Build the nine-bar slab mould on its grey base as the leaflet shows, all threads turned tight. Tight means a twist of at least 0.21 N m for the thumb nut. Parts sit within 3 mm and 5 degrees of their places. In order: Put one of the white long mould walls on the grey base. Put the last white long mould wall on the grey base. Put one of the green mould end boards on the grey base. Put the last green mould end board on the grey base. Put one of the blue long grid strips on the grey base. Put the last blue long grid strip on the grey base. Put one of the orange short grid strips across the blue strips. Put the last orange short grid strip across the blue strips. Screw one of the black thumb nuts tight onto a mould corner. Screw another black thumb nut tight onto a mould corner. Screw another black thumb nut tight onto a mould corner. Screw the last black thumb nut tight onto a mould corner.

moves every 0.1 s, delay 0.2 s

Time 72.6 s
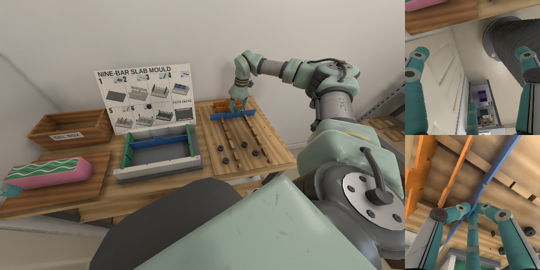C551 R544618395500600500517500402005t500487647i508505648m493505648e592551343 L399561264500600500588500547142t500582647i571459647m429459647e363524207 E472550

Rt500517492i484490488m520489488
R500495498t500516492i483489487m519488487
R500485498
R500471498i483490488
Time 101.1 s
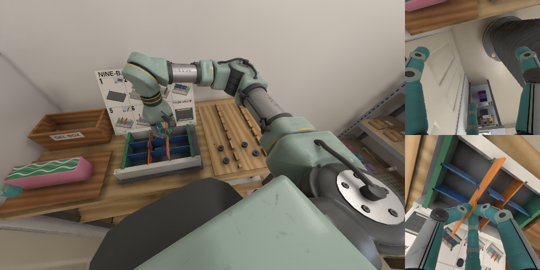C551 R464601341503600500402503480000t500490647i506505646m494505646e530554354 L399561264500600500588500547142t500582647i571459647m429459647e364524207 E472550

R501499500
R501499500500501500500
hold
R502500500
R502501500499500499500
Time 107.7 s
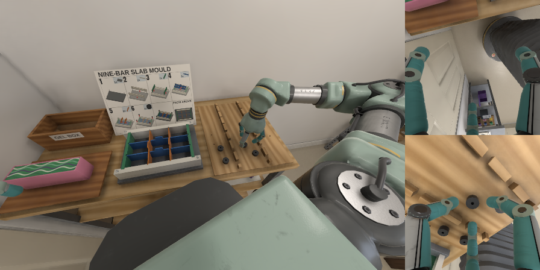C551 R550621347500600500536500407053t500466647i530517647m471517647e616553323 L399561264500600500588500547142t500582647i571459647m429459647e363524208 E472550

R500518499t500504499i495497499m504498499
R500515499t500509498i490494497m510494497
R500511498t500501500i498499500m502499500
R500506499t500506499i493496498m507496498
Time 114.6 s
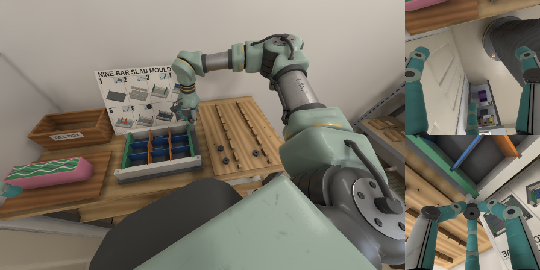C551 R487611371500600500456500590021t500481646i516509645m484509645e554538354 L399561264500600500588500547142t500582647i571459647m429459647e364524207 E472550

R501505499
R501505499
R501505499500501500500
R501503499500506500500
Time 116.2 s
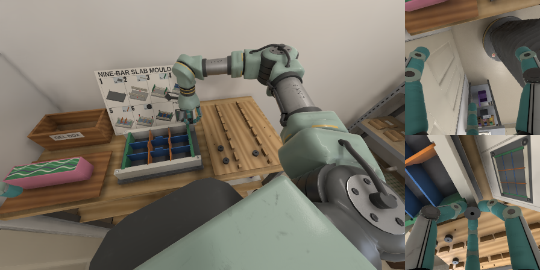C551 R487613371500600500573500568021t500481645i517509646m485510646e555545355 L399561264500600500588500547142t500582647i571459647m429459647e364524207 E472550

hold
hold
hold
R501499499t500506497i492497497m506495497
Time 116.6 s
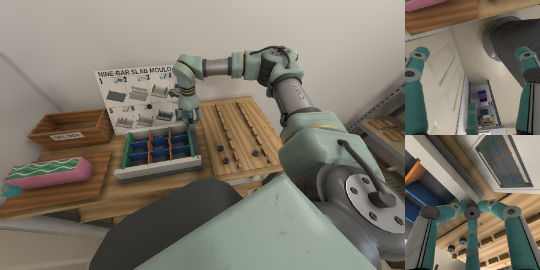C551 R487613371500600500586500552021t500481645i517509646m484509646e555545355 L399561264500600500588500547142t500582647i571459647m429459647e364524207 E472550

Rt500501500i499500500m501500500
R502499500t500499500i501501500m499501500
R503499500t500497500i502501500m498501500
R504500501t500496500i503502500m497501500
R505499502t500493500i507504500m492504500
R505499502t500492500i506504500
R505498504
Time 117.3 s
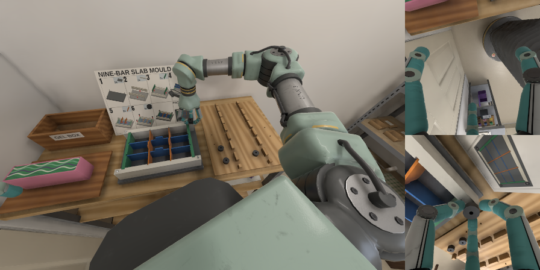C551 R487613371500600500586500552029t500476646i520511646m482511646e555545355 L399561264500600500588500547142t500582647i571459647m429459647e364524207 E472550

R504498511t500498500i502502500
R504498519t500500501m498501501
R510498523
R519499522t500503500
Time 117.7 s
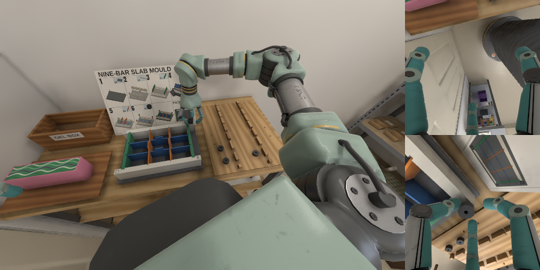C551 R488613373500600500586500552042t500470646i525514646m476514646e556545355 L399561264500600500588500547142t500582647i571459647m429459647e364524207 E472550

R528499511t500505499
R532500497t500507499
R525499481t500505499
R514499469
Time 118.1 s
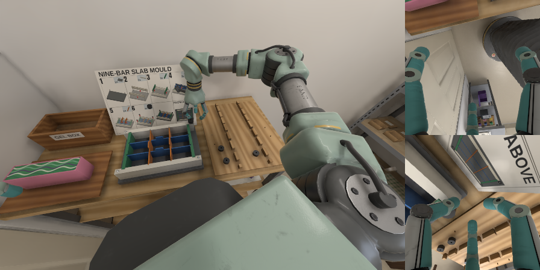C551 R494613380500600500586500551045t500468647i525515646m474515647e559545354 L399561264500600500588500547142t500582647i571459647m429459647e364524207 E472550

R496498469
R482499477t500498500
R474499491t500498500
R473500505t500497501
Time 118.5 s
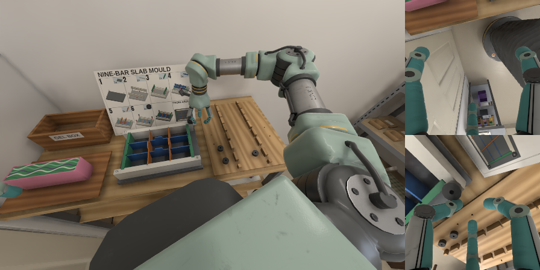C551 R497613372500600500586500551042t500473646i525515646m474515647e565545354 L399561264500600500588500547142t500582647i571459647m429459647e363524207 E472550

R480499517t500496501
R489499527t500497501
R504500528t500501500
R517499524
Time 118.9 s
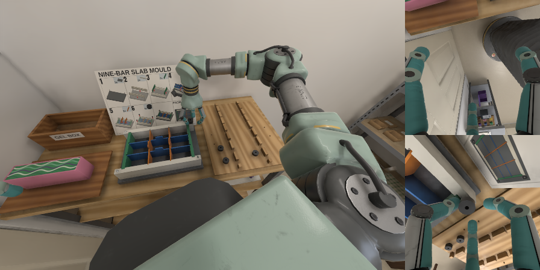C551 R489613373500600499585500552045t500468647i525515646m474515647e558545355 L399561264500600500588500547142t500582647i571459647m429459647e364524208 E472550

R528499511t500504499
R532498496t500505498
R525498480t500506498
R514499469
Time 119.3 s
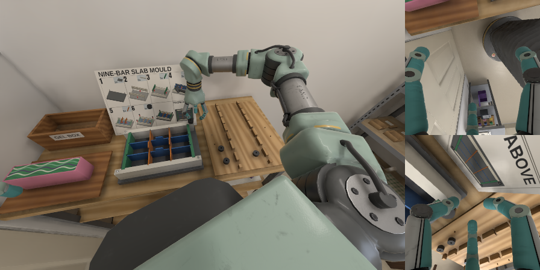C551 R494613379500600500586500551046t500467648i525515646m474515647e559545354 L400561264500600500588500547142t500582647i571459647m429459647e364524207 E472550

R496499469
R482499477t500498501
R474500491t500498501
R474500505t500498501
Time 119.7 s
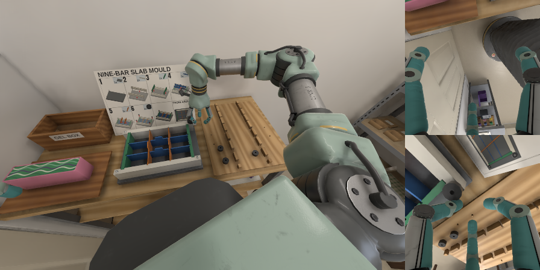C551 R497613372500600500586500551042t500473646i525515646m474515647e565545354 L399561264500600500588500547142t500582647i571459647m429459647e363524207 E472550

R481499518t500496501
R489499527t500497501
R505499528
R518499523t500503499
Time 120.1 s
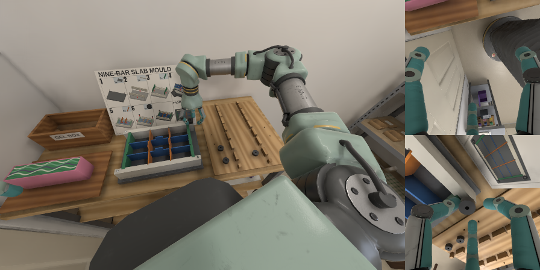C551 R489613373500600499585500552045t500468647i525515646m474515647e558545355 L399561264500600500588500547142t500582647i571459647m429459647e364524208 E472550

R528498511t500504499
R532498496t500505499
R525499481t500505499
R514499469
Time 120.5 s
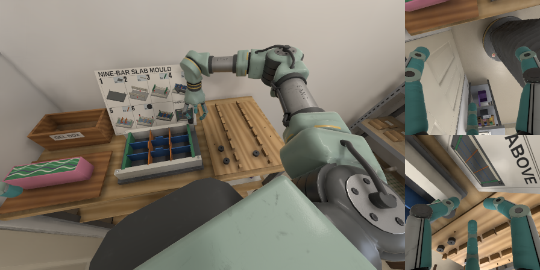C551 R494613379500600500586500551045t500467647i525515646m474515647e559545354 L400561264500600500588500547142t500582647i571459647m429459647e364524207 E472550

R496499470
R482499477
R474500491t500498500
R474500505t500497501
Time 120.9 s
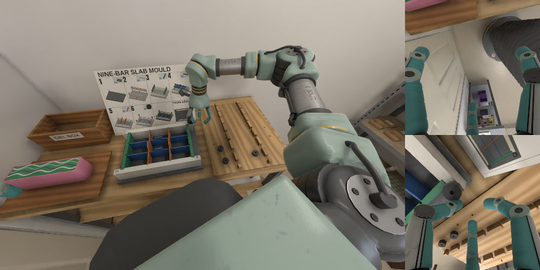C551 R497613372500600500586500551041t500473646i525515646m474515647e565545354 L399561264500600500588500547142t500582647i571459647m429459647e363524207 E472550

R480499517
R489498528t500497501
R504499528
R518499524t500503499
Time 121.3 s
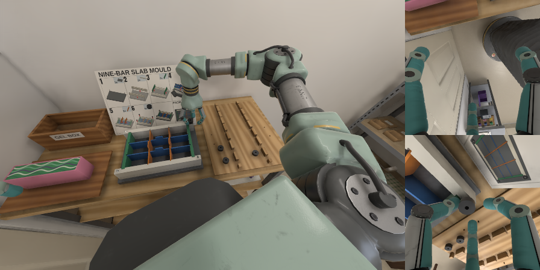C551 R490613372500600499585500552045t500468647i525515646m474515647e557545355 L399561264500600500588500547142t500582647i571459647m429459647e364524208 E472550

R528499510
R532498496t500505499
R525499480
R514499469t500503499
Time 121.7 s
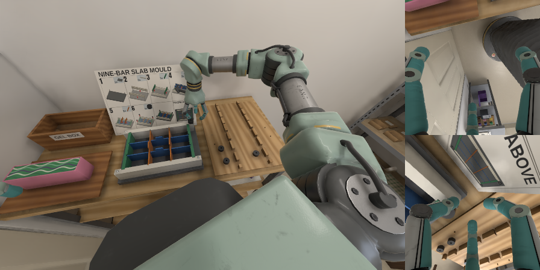C551 R493614379500600500586500551046t500467647i525515646m474515647e559545354 L399561264500600500588500547142t500582647i571459647m429459647e364524207 E472550

R496499469
R482499477t500498500
R474500492t500498501
R474500503t500498501
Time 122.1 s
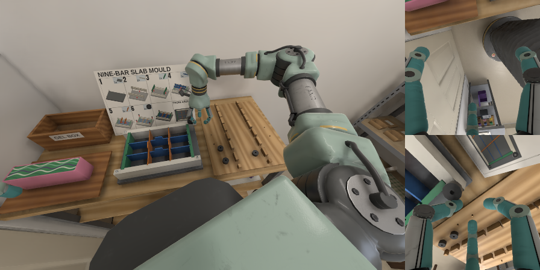C551 R497613372500600500586500551041t500473646i525515646m474515647e565545354 L399561264500600500588500547142t500582647i571459647m429459647e363524207 E472550

R481499508t500496501
Rt500497501
hold
Rt500501500
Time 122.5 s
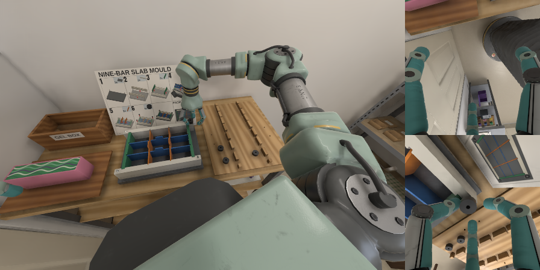C551 R490614371500600500585500552044t500470647i525515646m474515647e558545355 L399561264500600500588500547142t500582647i571459647m429459647e364524208 E472550

hold
Rt500502499
hold
R501499501t500503499
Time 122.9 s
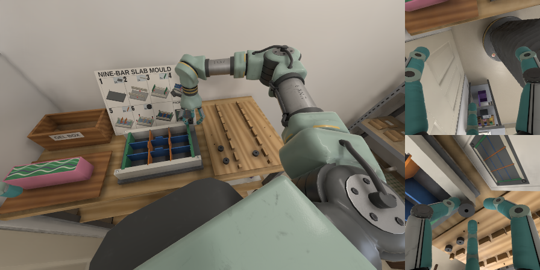C551 R489614372500600500586500552045t500468647i525515646m474515647e557545355 L399561264500600500588500547142t500582647i571459647m429459647e364524207 E472550

R500499509
R500499518t500504499
R508499522
R518499521t500505499
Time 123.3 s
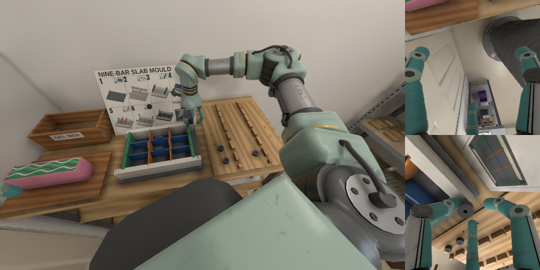C551 R489614373500600500586500552045t500468647i525515646m474515647e557545355 L399561264500600500588500547142t500582647i571459647m429459647e364524207 E472550

R528499510
R532500497t500506499
R525500481
R514500470
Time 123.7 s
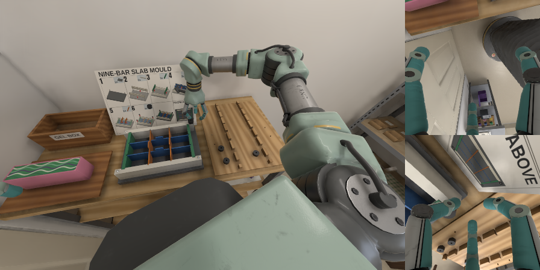C551 R494614379500600500586500551043t500470647i525515646m474515647e559545354 L399561264500600500588500547142t500582647i571459647m429459647e364524207 E472550

R496499470
R482499477t500497501
R474500491t500496501
R474500505
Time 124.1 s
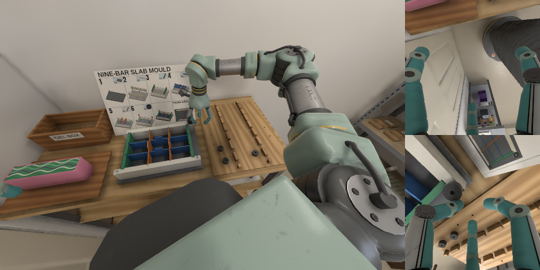C551 R496614372500600500586500552040t500475646i525515646m474515647e564545354 L399561264500600500588500547142t500582647i571459647m429459647e363524207 E472550

R480499517t500494501
R489498527t500496501
R504499528
R517499523t500502499
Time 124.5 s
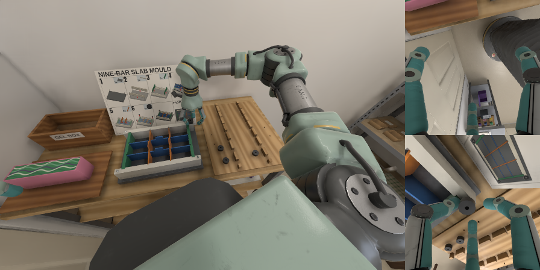C551 R489614373500600500585500552045t500468647i525515646m474515647e558545355 L399561264500600500588500547142t500582647i571459647m429459647e364524208 E472550

R527499510t500503499
R531499496t500505499
R525499481t500507498
R515499468t500506499e518504497
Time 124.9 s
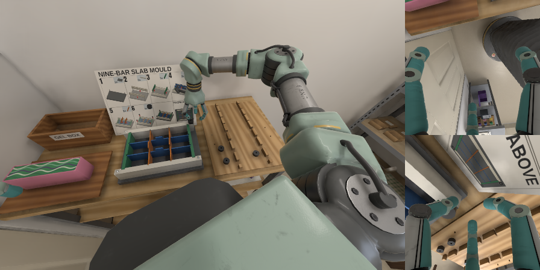C551 R493614379500600500586500552047t500465648i525515646m474515647e559545354 L399561264500600500588500547142t500582647i571459647m429459647e364524207 E472550

R497499468e502506500
R482500475t500497501
R474500491t500497501
R473500505t500495501
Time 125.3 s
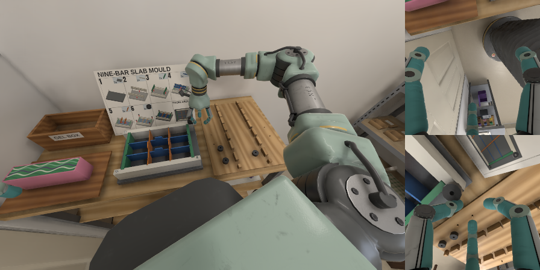C551 R497614372500600500586500551041t500474646i525515646m474515647e565545353 L399561263500600500588500547142t500582647i571459647m429459647e363524207 E472550

R479499517t500494501
R488499527t500496501
R503499528
R517499523t500502500
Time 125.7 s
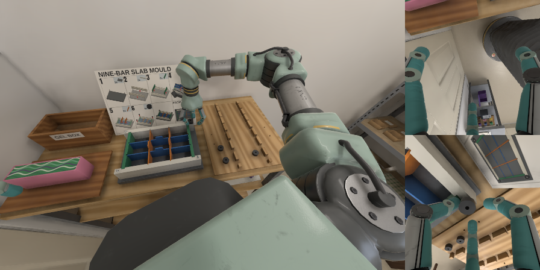C551 R489614373500600500585500552045t500467647i525515646m474515647e558546355 L399561264500600500588500547142t500582647i571459647m429459647e364524208 E472550

R528498509
R531498495t500503499
R524498480t500503499
R513499469
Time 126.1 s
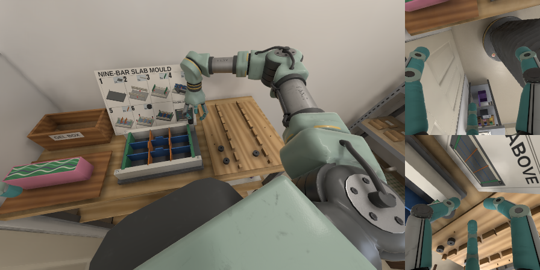C551 R494614379500600500586500551045t500467647i525515646m474515647e559546354 L399561264500600500588500547142t500582647i571459647m429459647e364524207 E472550

R498500467t500502500
R482500474t500496502
R473500489t500493503
R469500500t500487504
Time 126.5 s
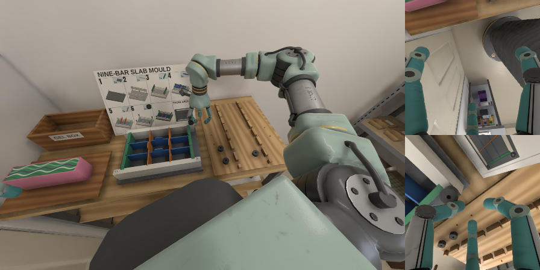C551 R497614372500600500586500551038t500479644i525515646m474515647e565546353 L399561263500600500588500547142t500582647i571459647m429459647e363524207 E472550

R470499501t500479507
R473498498500496500500t500473508
R479499495500478500500t500469509
R486499493500457500500t500466509
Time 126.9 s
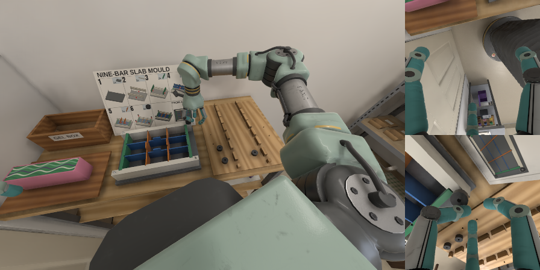C551 R491614372500600500586500551031t500489639i525515646m474515647e557546355 L399561264500600500588500547142t500582647i571459647m429459647e362524208 E472550

R491500493500440500500t500463509
R493500492500432500500t500462508
R493500492500429500500t500463506
R497499497500430500500t500504499
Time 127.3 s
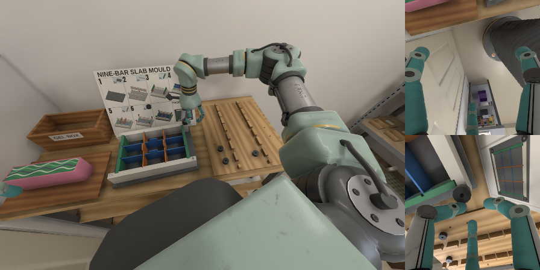C551 R487613371500600499555500584045t500468647i525515646m474515647e555543354 L399561264500600500588500547142t500582647i571459647m429459647e363524207 E472550

R501499499500430500500t500519498
R502499500500434500500t500521498
R502499499500452500500
R501499497499473500500i501496500
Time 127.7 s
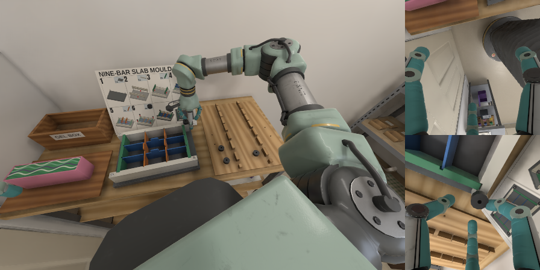C551 R487614371500600500479500598049t500463648i524519646m474515647e554540355 L399561264500600500588500547142t500582647i571459647m429459647e364524207 E472550

R501499495499489500500i502493501
Ri503491501
Ri505489501
Ri505487500
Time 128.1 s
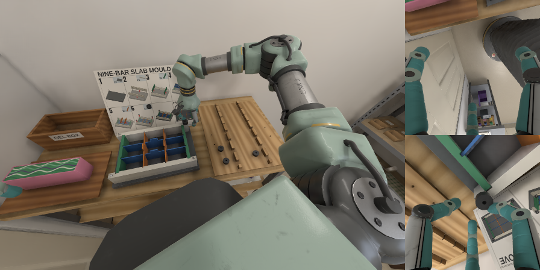C551 R487614371500600500449500586046t500470647i521524646m474515647e554539354 L399561263500600500588500547142t500582647i571459647m429459647e364524207 E472550

R500492495i506486500
R498481495i506485500
R491476494i507484499
R482479492i506483498
R480488491i506484498
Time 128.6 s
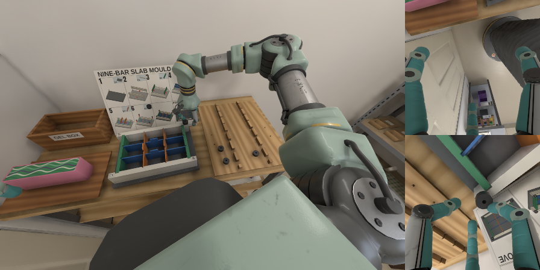C551 R487613371500600500449500586046t500470647i522524647m474515647e554538354 L400561263500600500588500547142t500582647i571459647m429459647e364524207 E472550

R485495496i500499500
R493498499i498506501
Ri497507501
hold
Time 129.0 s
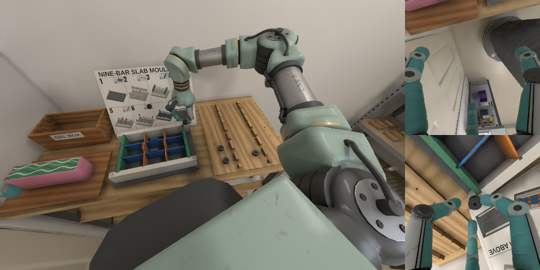C551 R481607370500600500448500586043t500470647i528507646m474515647e549535354 L399561264500600500588500547142t500582647i571459647m429459647e364524208 E472550

hold
Ri500501500
hold
R501503499
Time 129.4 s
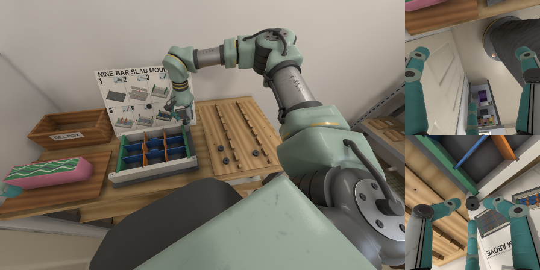C551 R480607369500600500448500586043t500470647i525514647m474515647e548535354 L399561264500600500588500547142t500582647i571459647m429459647e364524207 E472550

R501510500
R501515500
R501517500
R501513499
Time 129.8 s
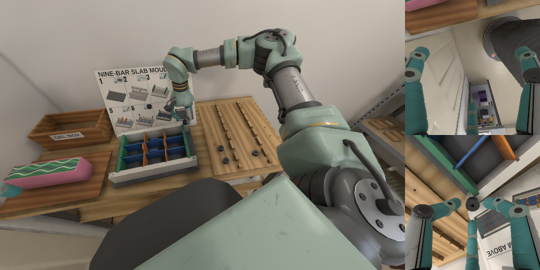C551 R480608370500600500448500586044t500470647i525514647m474515647e548536354 L399561264500600500588500547142t500582647i571459647m429459647e364524207 E472550

R501508499
hold
hold
hold
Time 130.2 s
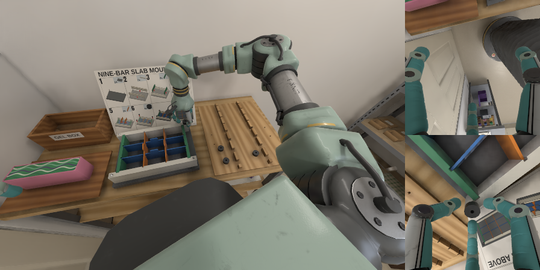C551 R480613370500600500448500586044t500470647i525514647m474515647e548539355 L399561264500600500588500547142t500582647i571459647m429459647e364524207 E472550

hold
R502499499500501500500t500509500i492496500m508495500
R502499499500502500500t500513500i489494500m511494500
R502499499500503500500t500513500i489494500m511494500
R501498499500504500500t500504498i495497498m506497498
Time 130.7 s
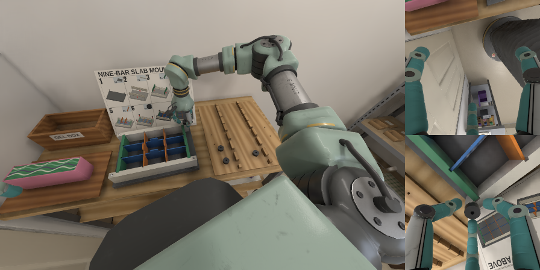C551 R480614370500600500449500586036t500475647i522513647m477513647e548539355 L399561264500600500588500547142t500582647i571459647m429459647e364524207 E472550

R501498499500507500500t500509495i488493493m512493493
R501499500500511500500t500516491i480488487m520488487
R501498499500519500500t500519490i476487485m522487485
R501498499500529501500t500516492i479489487m519488488
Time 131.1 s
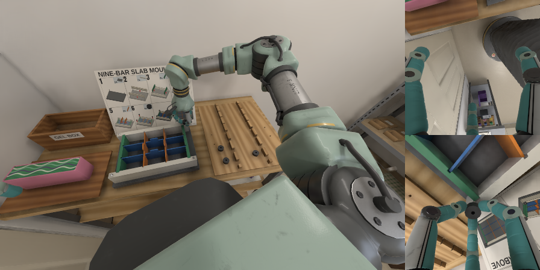C551 R481614370500600500454501589022t500481646i517509646m484509646e548539355 L399561264500600500588500547142t500582647i571459647m429459647e364524207 E472550

R500497499501544500500t500518491i476489486m520487487
R500497499501557500500m519485487
R500497499501566500500i474492486m518483487
R501497500500570500500i473496486m516480487
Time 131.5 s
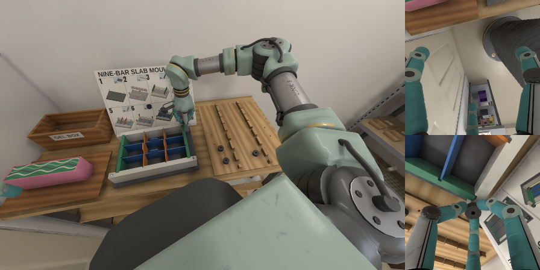C551 R481614369500600500487500599021t500482646i519505646m487512645e548540355 L399561264500600500588500547142t500582647i571459647m429459647e364524207 E472550

R501497500500572501500e502513501
R501497500500570501500i472500486m514477487
R501497500501558500500i471502486m512475487
R501499499500491500500
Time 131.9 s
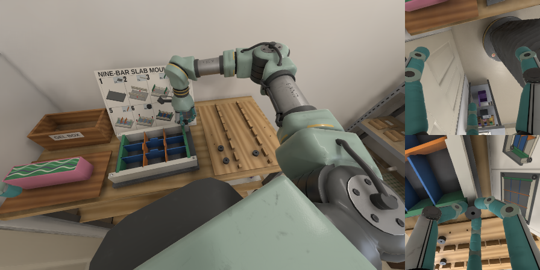C551 R480614369500600499560500580020t500483646i519501645m490515645e549543355 L399561264500600500588500547142t500582647i571459647m429459647e364523207 E472550

Rt501517491i470506486m510471486
hold
Rt501517491i470505486m512471485
hold
